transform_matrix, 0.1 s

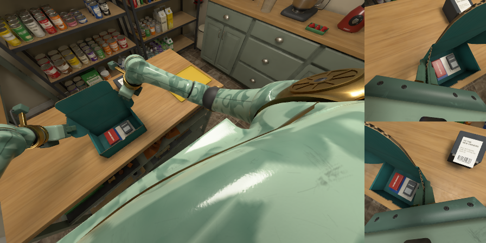R 552 -50 176, 43 38 -82, 66 -75 0, 2. L 529 199 174, 50 -29 -81, -49 -87 1, 2. Base. Camera 85 -39 623, 39 -29 -88, -59 -80 0
right matrix: 0.610 0.665 0.430 0.552 0.547 -0.747 0.379 -0.050 0.573 0.004 -0.819 0.176; gripper: 0.002
left matrix: 0.710 -0.493 0.503 0.529 -0.398 -0.870 -0.291 0.199 0.581 0.007 -0.814 0.174; gripper: 0.002
base: 0.000 0.000 0.000

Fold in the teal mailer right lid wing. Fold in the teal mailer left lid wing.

right matrix: 0.692 0.534 0.486 0.549 0.440 -0.845 0.303 -0.046 0.573 0.004 -0.820 0.175; gripper: 0.001
left matrix: 0.771 -0.336 0.541 0.526 -0.266 -0.942 -0.207 0.195 0.579 0.015 -0.815 0.172; gripper: 0.000
